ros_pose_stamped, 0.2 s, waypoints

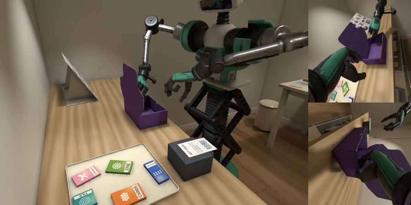R 469 -171 71, 70 8 -71, -2 99 10, 16, tips 15 31 124, 23 61 126, 6 62 124, -10 42 56, -22 41 51. L 426 152 186, 17 -21 -96, -45 85 -26, 42, tips 15 -18 125, 24 -75 126, 6 -75 125, -10 -40 66, -22 -39 59. Base. Camera 878 750 475, -46 -80 -39, -87 50 1
right_pose: {position: {x: 0.4688, y: -0.1705, z: 0.0712}, orientation: {x: 0.010, y: 0.924, z: 0.049, w: 0.380}}
right_gripper: {position: 0.0156}
right_thumb: {thumb_x: 0.0147, thumb_y: 0.0308, thumb_z: 0.1239}
right_index: {index_x: 0.0230, index_y: 0.0614, index_z: 0.1256}
right_middle: {middle_x: 0.0060, middle_y: 0.0615, middle_z: 0.1243}
right_ring: {ring_x: -0.0105, ring_y: 0.0424, ring_z: 0.0561}
right_little: {little_x: -0.0224, little_y: 0.0413, little_z: 0.0513}
left_pose: {position: {x: 0.4264, y: 0.1523, z: 0.1862}, orientation: {x: -0.243, y: 0.960, z: -0.123, w: 0.060}}
left_gripper: {position: 0.0421}
left_thumb: {thumb_x: 0.0149, thumb_y: -0.0182, thumb_z: 0.1248}
left_index: {index_x: 0.0235, index_y: -0.0754, index_z: 0.1257}
left_middle: {middle_x: 0.0061, middle_y: -0.0752, middle_z: 0.1249}
left_ring: {ring_x: -0.0096, ring_y: -0.0401, ring_z: 0.0657}
left_little: {little_x: -0.0216, little_y: -0.0394, little_z: 0.0594}
base: {forward: 0.0000, left: 0.0000, turn_left: 0.000}

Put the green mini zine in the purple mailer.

right_pose: {position: {x: 0.4610, y: -0.1766, z: 0.1052}, orientation: {x: 0.013, y: 0.924, z: 0.046, w: 0.379}}
right_gripper: {position: 0.0322}
right_thumb: {thumb_x: 0.0147, thumb_y: 0.0226, thumb_z: 0.1239}
right_index: {index_x: 0.0227, index_y: 0.0711, index_z: 0.1256}
right_middle: {middle_x: 0.0060, middle_y: 0.0706, middle_z: 0.1253}
right_ring: {ring_x: -0.0105, ring_y: 0.0409, ring_z: 0.0611}
right_little: {little_x: -0.0214, little_y: 0.0398, little_z: 0.0553}
left_pose: {position: {x: 0.4264, y: 0.1524, z: 0.1861}, orientation: {x: -0.240, y: 0.961, z: -0.122, w: 0.060}}
left_gripper: {position: 0.0428}
left_thumb: {thumb_x: 0.0152, thumb_y: -0.0184, thumb_z: 0.1238}
left_index: {index_x: 0.0243, index_y: -0.0758, index_z: 0.1256}
left_middle: {middle_x: 0.0060, middle_y: -0.0751, middle_z: 0.1249}
left_ring: {ring_x: -0.0096, ring_y: -0.0401, ring_z: 0.0658}
left_little: {little_x: -0.0215, little_y: -0.0390, little_z: 0.0591}
base: {forward: 0.0002, left: 0.0004, turn_left: 0.000}
